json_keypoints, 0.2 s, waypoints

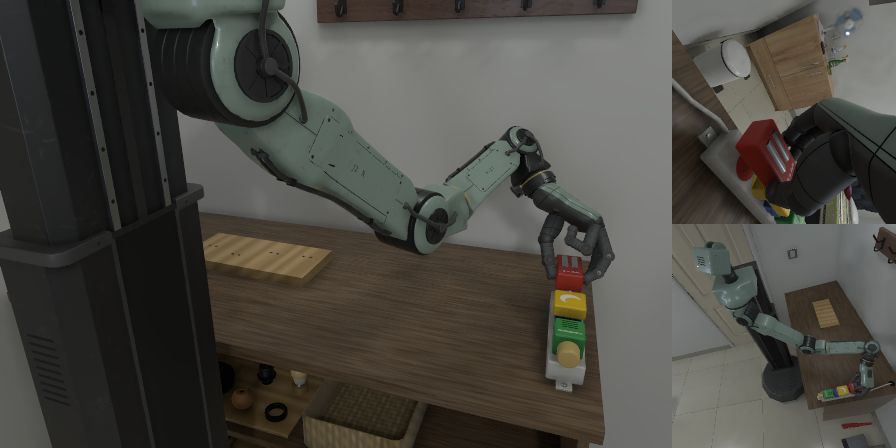R 455 499 903, 1 -55 -84, 100 2 0, 39, tips 19 27 148, 30 86 150, 8 86 150, -14 52 67. Base. Camera 388 -468 1347, -36 86 -36, 93 37 -3
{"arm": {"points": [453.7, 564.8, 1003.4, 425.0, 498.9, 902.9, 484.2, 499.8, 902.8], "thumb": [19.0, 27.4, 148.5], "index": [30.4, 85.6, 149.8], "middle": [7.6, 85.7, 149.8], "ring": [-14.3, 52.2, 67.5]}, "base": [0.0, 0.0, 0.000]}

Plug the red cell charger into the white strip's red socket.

{"arm": {"points": [454.7, 564.9, 1001.3, 433.4, 499.2, 900.7, 477.9, 500.0, 900.6], "thumb": [23.4, 70.4, 132.4], "index": [28.3, 62.6, 142.8], "middle": [7.0, 62.5, 141.5], "ring": [-14.3, 52.3, 67.5]}, "base": [-0.1, 0.0, 0.000]}
